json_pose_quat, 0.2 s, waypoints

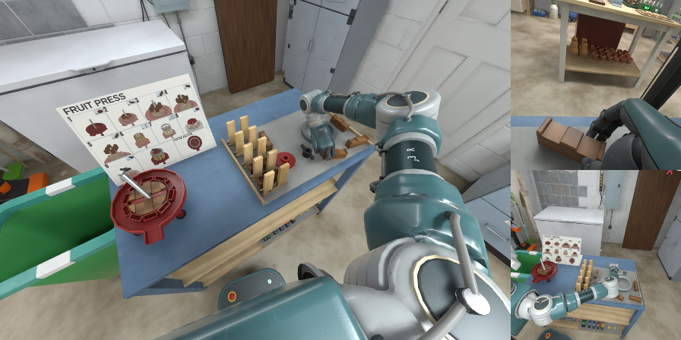R 467 -461 42, -9 -37 -92, -97 22 0, 20, tips 15 28 124, 24 64 125, 6 63 125, -10 40 58, -21 39 53. Base. Head -18 55. Camera 122 -28 587, 54 -18 -82, -32 -95 0
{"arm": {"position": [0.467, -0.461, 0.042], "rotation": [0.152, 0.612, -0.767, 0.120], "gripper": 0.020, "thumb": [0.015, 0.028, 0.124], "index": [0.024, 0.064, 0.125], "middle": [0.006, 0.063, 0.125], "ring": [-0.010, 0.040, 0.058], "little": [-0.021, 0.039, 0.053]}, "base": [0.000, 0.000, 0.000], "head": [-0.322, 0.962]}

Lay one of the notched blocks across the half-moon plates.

{"arm": {"position": [0.466, -0.461, 0.042], "gripper": 0.005, "thumb": [0.017, 0.054, 0.114], "index": [0.021, 0.050, 0.120], "middle": [0.005, 0.049, 0.119], "ring": [-0.011, 0.042, 0.056], "little": [-0.021, 0.041, 0.051]}, "head": [-0.321, 0.961]}
